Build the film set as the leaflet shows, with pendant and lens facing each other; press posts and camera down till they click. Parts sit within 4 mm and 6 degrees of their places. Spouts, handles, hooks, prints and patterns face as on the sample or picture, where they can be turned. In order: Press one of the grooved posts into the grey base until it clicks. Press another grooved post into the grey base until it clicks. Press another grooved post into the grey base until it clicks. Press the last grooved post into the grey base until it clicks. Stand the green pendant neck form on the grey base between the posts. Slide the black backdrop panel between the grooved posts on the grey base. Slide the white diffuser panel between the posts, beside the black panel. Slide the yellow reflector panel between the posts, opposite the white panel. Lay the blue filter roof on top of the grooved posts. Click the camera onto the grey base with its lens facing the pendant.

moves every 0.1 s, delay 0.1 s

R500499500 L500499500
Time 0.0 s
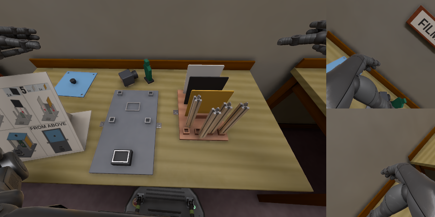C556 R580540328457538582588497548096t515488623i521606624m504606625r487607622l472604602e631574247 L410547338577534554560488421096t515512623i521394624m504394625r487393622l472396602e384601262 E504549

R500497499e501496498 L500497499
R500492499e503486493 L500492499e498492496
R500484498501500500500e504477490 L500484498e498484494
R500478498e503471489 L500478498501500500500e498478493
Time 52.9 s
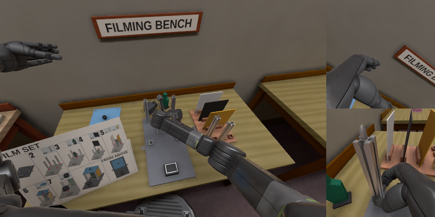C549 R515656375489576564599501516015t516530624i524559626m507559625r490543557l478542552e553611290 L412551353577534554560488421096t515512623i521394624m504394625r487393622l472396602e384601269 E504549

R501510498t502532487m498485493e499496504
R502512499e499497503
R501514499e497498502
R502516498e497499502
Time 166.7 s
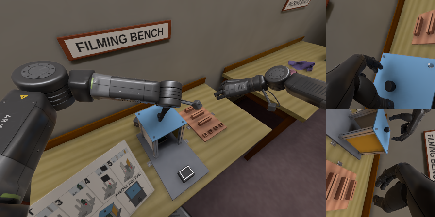C547 R573607372489579560401498485018t515530624i524563625m506564625r490540566l479539560e625555277 L497609350472596508482503402082t515502625i523405626m506405626r490459564l478460557e428547313 E498546

L495498503501518504500r500500502l500500502
L494498504501519504500r500501501
L491499505501519504500l501500501
L489501506502519503500l501500501
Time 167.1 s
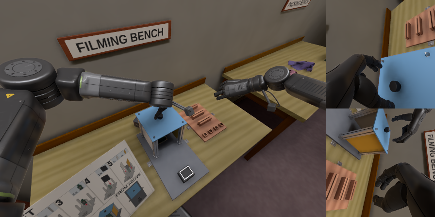C547 R573607372489579560401498485018t515530624i524563625m506564625r490540566l479539560e625555277 L496609352469594515460502408083t515502625i524405625m506404626r490459566l478461559e423546312 E498546

L486503508502518503500e478499493
L484504510503518503500e478497492
L481504511503518503500e477500491
L478505513503518503500e474501489
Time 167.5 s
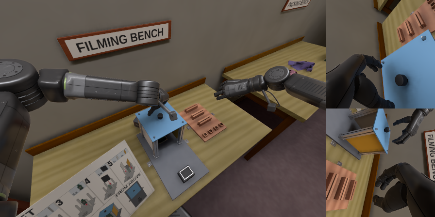C547 R573607372489579560401498485018t515530624i524563625m506564625r490540566l479539560e625555277 L491610356470592526437502423083t515502625i524404625m506404626r490460566l479461560e414545309 E498546

L474505515503518503500
L471505517503519502500
L467504518503519502500
L464505519503518502500
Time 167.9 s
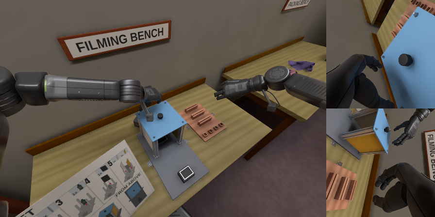C547 R573607372489579560401498485018t515530624i524563625m506564625r490540566l479539560e625555277 L481612363475589537418501442083t515502625i524404625m506404626r490460566l479461560e403546304 E498546

L464505520504518502500
L463506519504519502500
L468506516504517501500e492488492
L473506514504514501500e494497495
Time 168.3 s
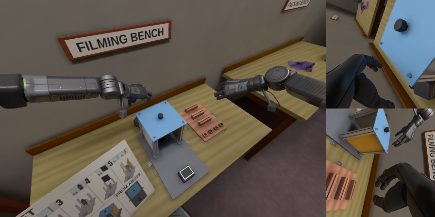C547 R573607372489579560401498485018t515530624i524563625m506564625r490540566l479539560e625555277 L465615373485586548405501469083t515502625i524404625m506404626r490460566l479461560e393542297 E498546

L477508512504514501500e488522494
L477514509503515501500e483543490
L478519507504517501500e486549490
L485525503504519501500e494547493
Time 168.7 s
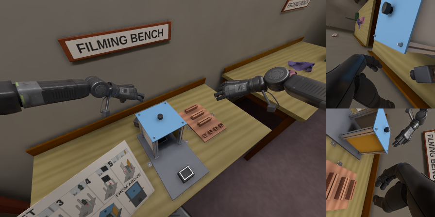C547 R573608372489579560401498485018t515530624i524563625m506564625r490540566l479539560e625556277 L456620378495584554401501489083t515502625i524404625m506404626r490460566l479461560e388556293 E498546

L492528500505520500500e500543495
L500534496505519500500e506540498
L506539493505519500500e511539500
L511543490505519500500e515537501
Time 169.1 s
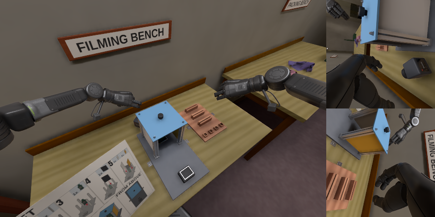C547 R573607372489579560401498485018t515530624i524563625m506564625r490540566l479539560e625555277 L454631379508581558401501513083t515502625i524404625m506404626r490460566l479461560e389569292 E498546

L513543490505517499500e517535501
L512536492503513499500e518528503
L508527495502508500500e515520503
L504512498e508509502
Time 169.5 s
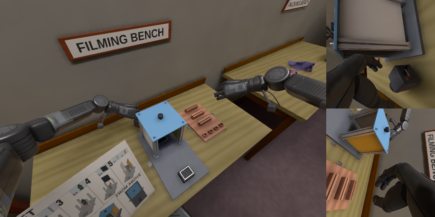C547 R573608372489579560401498485018t515530624i524563625m506564625r490540566l479539560e625555277 L459649375523577559407501536083t515502625i524404625m506404626r490460566l479461560e395584293 E498546

L501503499501501500500e503503501
hold
hold
L501505500t500498500i500504500m500503500
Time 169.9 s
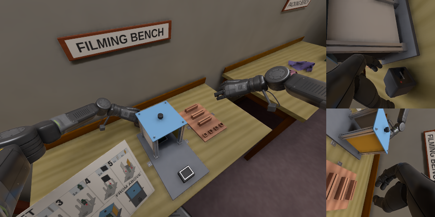C547 R573607372489579560401498485018t515530624i524563625m506564625r490540566l479539560e625555277 L460652375525577559408500539083t515502625i524404625m506404626r490460566l479461560e397586293 E498546

L504512501500499500500t500496500i500506500m500504500
L505518503m500504500
L505520505t500496500i500506500m500505500
L504519505t500496500i500506500m500505500
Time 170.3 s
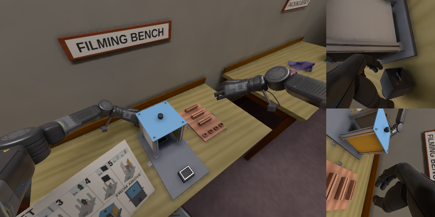C547 R573607372489579560401498485018t515530624i524563625m506564625r490540566l479539560e625555277 L462658376525577559408500539074t515499625i524410625m506408626r490460566l479461560e402590294 E498546

L502514504i500506500m500505500
L501507501t500496500i500506500m500505500
Lt500496500i500505500m500505500
L499499499i500505500m500505500
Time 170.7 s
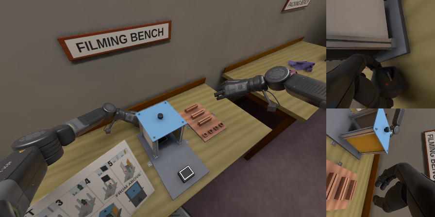C547 R573607372489579560401498485018t515530624i524563625m506564625r490540566l479539560e625555277 L463663377525577559408500538065t515495625i524417625m506413626r490460566l479461560e406593295 E498546

Lt500496500i500505500m500505500
Lt500496500i500505500m500505500
Lt500501500i500501500m500505500
Li500499500m500506500
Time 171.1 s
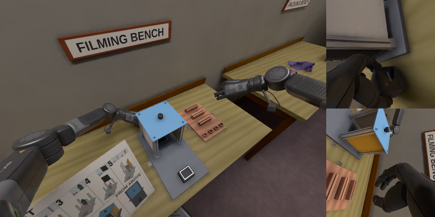C547 R573607372489579560401498485018t515530624i524563625m506564625r490540566l479539560e625555277 L463663378525577559408500538056t515492625i524422625m506420626r490460566l479461560e406593295 E498546

Lm500506500
Lt500496500i500502500m500501499
Lt500488500i500506500m500503499r500499498l500500498
Lt501482499i499508499m500505498r500500497
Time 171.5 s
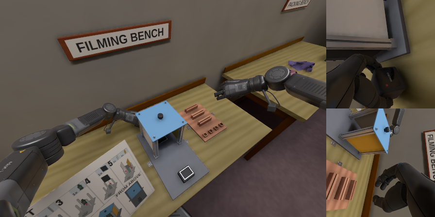C547 R573607372489579560401498485018t515530624i524563625m506564625r490540566l479539560e625555277 L463663378525577559408500538055t515492625i524422625m506423626r490460566l479460559e406593295 E498546

L499498499t501483499i499507499m500507498l501500497
L500493499t501483499i499509499m500509498r500500497
L500486499r500500497l501500498
L499477499t500483498l500500498e489485502
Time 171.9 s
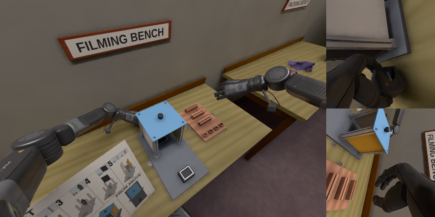C547 R573607372489579560401498485018t515530624i524563625m506564625r490540566l479539560e625555277 L463662377525577559408500538053t516491625i523423625m506423625r491460562l479460557e406593295 E498546

L499471499r500500497l500500498
L499473499
L499481498r500500497l500499498
L499490499
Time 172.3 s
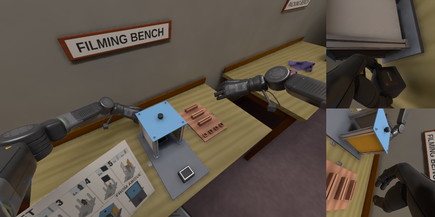C547 R573607372489579560401498485018t515530624i524563625m506564625r490540566l479539560e625555277 L463652378525577559408500538053t516491625i524423626m506423625r491460559l479460554e401587295 E498546

hold
Lr499499498l500499498
hold
hold
Lr500498499
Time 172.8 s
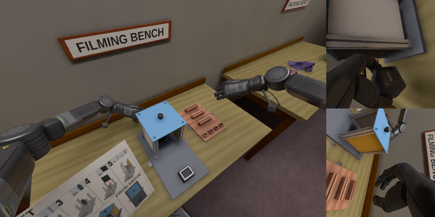C547 R573607372489579560401498485018t515530624i524563625m506564625r490540566l479539560e625555277 L463651378525577559408500538053t516491625i524423626m506423625r490459556l478459551e400586295 E498546

L500498498
hold
L500498499
hold
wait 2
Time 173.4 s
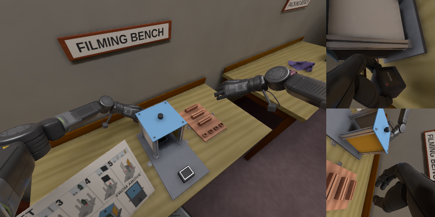C547 R573607372489579560401498485018t515530624i524563625m506564625r490540566l479539560e625555277 L463651377525577559408500538053t516491625i524423626m506423625r490458556l478459551e400586295 E498546

L498487501
L496474503
L494459506e492477504
L494451507e492472505
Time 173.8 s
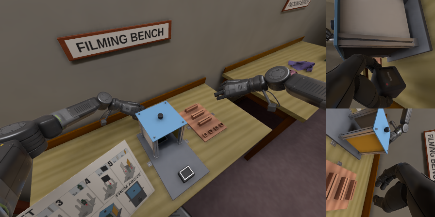C547 R573607372489579560401498485018t515530624i524563625m506564625r490540566l479539560e625555277 L462642379525577559408500538053t516491625i524423626m506423625r490458556l478459551e398581296 E498546

L496443505e490470503
L498443500e490471502
L501442495e489471499
L503442493e490470498
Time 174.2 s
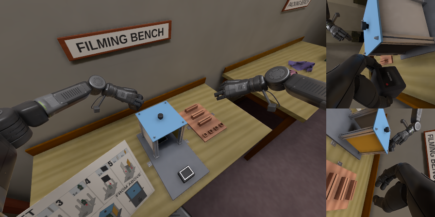C547 R573608372489579560401498485018t515530624i524563625m506564625r490540566l479539560e625555277 L461622380525577559408500538053t516491625i524423626m506423625r490458556l478459551e394571296 E498546

L504443491e492472498
L505445492e494473497
L503454494
L501466497
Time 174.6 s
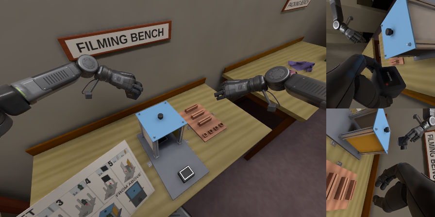C547 R573608372489579560401498485018t515530624i524563625m506564625r490540566l479539560e625555277 L463597378525576560408500538053t516491625i524423626m506423625r490458556l478459551e390557295 E498546

L500483499
L500493500t499483498
hold
L499498498
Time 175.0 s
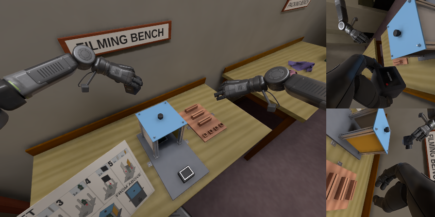C547 R573608372489579560401498485018t515530624i524563625m506564625r490540566l479539560e625555277 L464593378525577559408500538053t515491624i524423626m506423625r490458556l478459551e390556295 E498546

B499499501
B495493508
B487482520
B478470534
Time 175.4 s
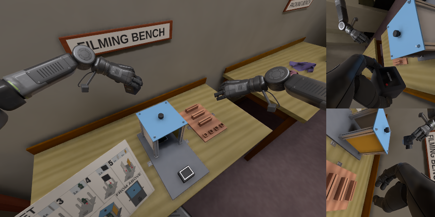C547 R573608371490579560401499485018t515530624i524563625m506564625r490540566l479539560e627555275 L464593377525577559408501538053t515491624i524423626m506423625r490458556l478459551e392555294 E498546

B471460545
B466453552
B466452553
B468455550
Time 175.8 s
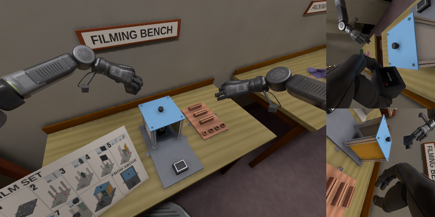C547 R573607372489579561401498485018t515530624i524563625m506564625r490540566l479539560e625555277 L464592377525576560408500539053t515491624i524423626m506423625r490458556l478459551e390555296 E498546

B473462543
B481473531
B490485517
hold
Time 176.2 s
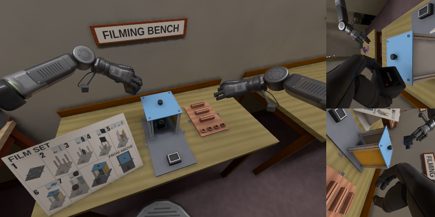C546 R572608372489579560401498485018t515530624i524563625m506564625r490540566l479539560e623555279 L462592378524576560408500538053t515491624i524423626m506423625r490458556l478459551e388556296 E498546

hold
hold
hold
hold
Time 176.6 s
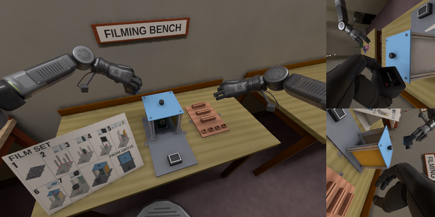C547 R573608372490579560401499485018t515530624i524563625m506564625r490540566l479539560e626555277 L463593377525577559408500538053t515491624i524423626m506423625r490458556l478459551e391556294 E498546

hold
hold
hold
Lt501483499m500508498
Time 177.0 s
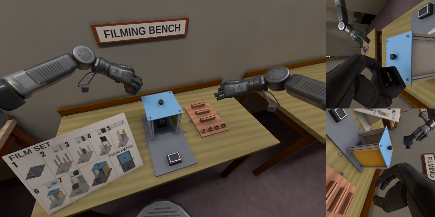C547 R573608372489579560401498485018t515530624i524563625m506564625r490540566l479539560e625555277 L463593377525577559408500538053t515491624i524423626m506423625r490458556l478459551e390556295 E498546

hold
L500498497
L504495491500499500500
L508494482500498500500
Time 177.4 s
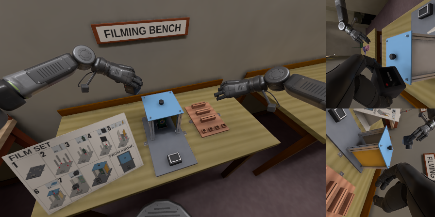C547 R573608372489579560401498485018t515530624i524563625m506564625r490540566l479539560e625555277 L464593376524577559408500538053t515491624i524423626m506423625r490458556l478459551e390555295 E498546

L516499469500496500500
L522505458500495500500e486493487
L525510453500495500500e488490488
L527513452500494500500e492486491
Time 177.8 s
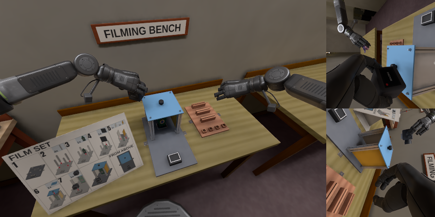C547 R573608372489579560401498485018t515530624i524563625m506564625r490540566l479539560e625556277 L472595361520577561405500532053t515491625i524423626m506423625r490458556l478459551e384552290 E498546

L528517453500494500500e499484497
L528519455500494500500
L528518458499494499500
L527520461499494499500e507520510
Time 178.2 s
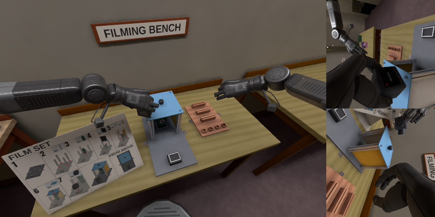C547 R573607372489579560401498485018t515530624i524563625m506564625r490540566l479539560e625555277 L484602343515577562403499523053t515491625i524423626m506423625r490458556l478459551e385546290 E498546

L528524464499493500500e513541514
L530527467500491500500
L533529469501490500500
L534531472501489499500
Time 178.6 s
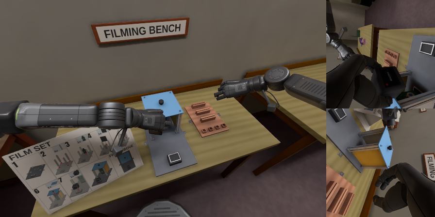C547 R573608372489579560401498485018t515530624i524563625m506564625r490540566l479539560e625555278 L497614329507577563401499512053t515491625i524423626m506423625r490458556l478459551e393565297 E498546

L534535476500488499500
L532539481500487499500
L527543485500485500500
L522546488500484500500e541549495
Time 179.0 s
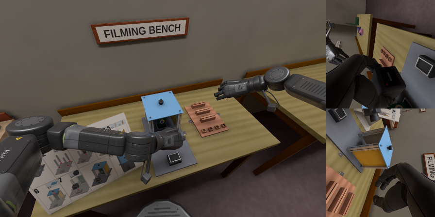C547 R573608372489579560401498485018t515530624i524563625m506564625r490540566l479539560e625555278 L509628321497578563400500496053t515491625i524423626m506423625r490458556l478459551e406582300 E498546

L515546492501485500500e533542490
L508542495501487500500e524534487
L502531498500491500500
L500520498500496500500
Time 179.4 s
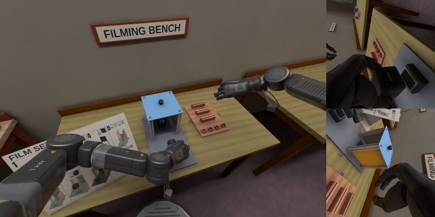C547 R573608372489579560401498485018t515530624i524563625m506564625r490540566l479539560e625555278 L514647319484578561403500475053t515491625i524423626m506423625r490458556l478459551e419601297 E498546

L499509499
L499502499
hold
hold
L499499499501499500500
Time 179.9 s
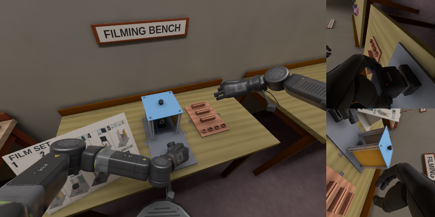C547 R573608372489579560401498485018t515530624i524563625m506564625r490540566l479539560e625555278 L514651319483578561404500473053t515491625i524423626m506423625r490458556l478459551e421604295 E498546

L501500498501498500500
L502502498501498500500
L501502499
L500503499501500500500
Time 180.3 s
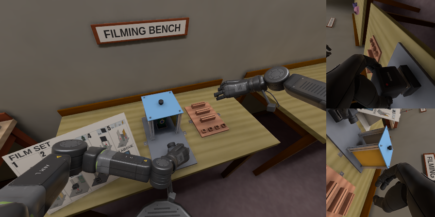C547 R573608372489579560401498485018t515530624i524563625m506564625r490540566l479539560e625555278 L514652319481577561404500471053t515491625i524423626m506423625r490458556l478459551e422606294 E498546

L499503498
L499503498
hold
hold
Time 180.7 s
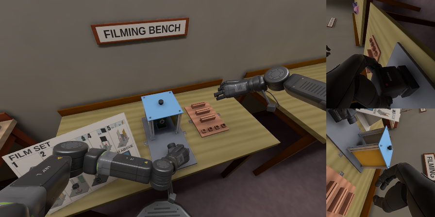C547 R573608372489579560401498485018t515530624i524563625m506564625r490540566l479539560e625555278 L515654318482577562404500471053t515491625i524423626m506423625r490458556l478459551e422607293 E498546

hold
L499499500t501476497i499512498m499511498
L499502500t502466493i499517496m499516495
L499504499
L499506499t503464492i499518496m500517495
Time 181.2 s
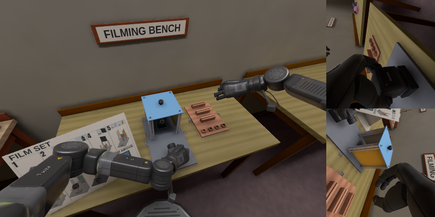C547 R573608372489579560401498485018t515530624i524563625m506564625r490540566l479539560e625555278 L515654319482577562404501471052t515491624i524424625m506424626r490458556l478459551e422607293 E498546

L498508500
L498510500
L498512500499500500500
L497513500
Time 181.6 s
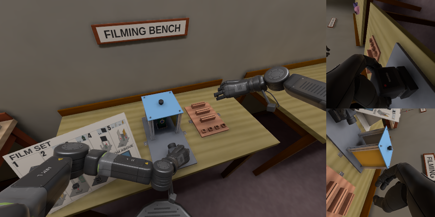C547 R573608372489579560401498485018t515530624i524563625m506564625r490540566l479539560e625555278 L515655319482576563404501471052t513491624i524425625m506424625r490458556l478459551e423607293 E498546

L497515500
L497517500
L499499501499500500500
L497498501
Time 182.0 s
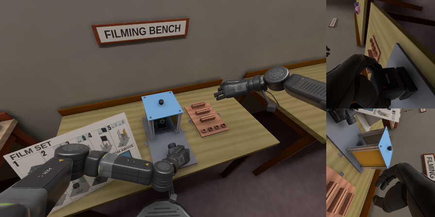C546 R573608372489579561401498485018t515530624i524563625m506564625r490540566l479539560e625556279 L516655319482576563404502471051t511493624i523427625m505426625r490458556l478459551e424608293 E498546

L498501501t505463493i498516497m500516495
hold
hold
hold
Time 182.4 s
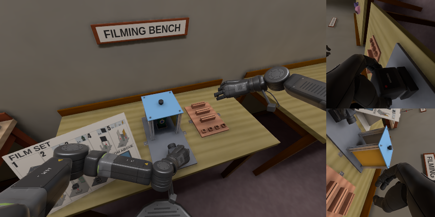C547 R573608372489579560401498485018t515530624i524563625m506564625r490540566l479539560e625555278 L515654318483576562404502471052t513492624i523426625m506426625r490458556l478459551e423608292 E498546

L497499500499500501500t503462493
L497497500
hold
hold
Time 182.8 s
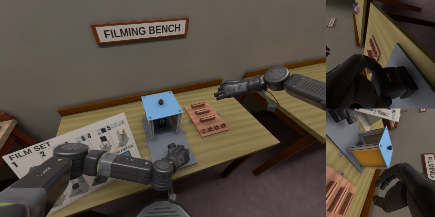C547 R573608372489579560401498485018t515530624i524563625m506564625r490540566l479539560e624555278 L515654318482577562404501471052t514492624i523425625m506425625r490458556l478459551e422607292 E498546

Lt501464493i499517496
hold
Lt500473496i499513497m500513496
L499499499t500491500i499505500m500505499
L500499499500500500500t500501500i499500500m500499500
Lt500501500i499499500
Lt500501500i500498500m500498500
Lt500501500i500497500m500498500
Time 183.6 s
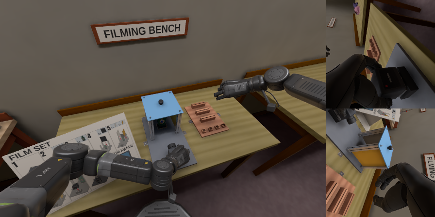C547 R572608372489579560401498485018t515530624i524563625m506564625r490540566l479539560e625555278 L515654318482577562404501471056t514494624i523423626m506423625r490458556l478459551e422608292 E498546

L499497499t500504500i500492500m500493500r500501501l500501501
L499488499t501507500i500488500m500488500r500503503l500501504
L498478498t501509500i500485500m500485500r500502506l500501503
L490470497t501504500l501501506
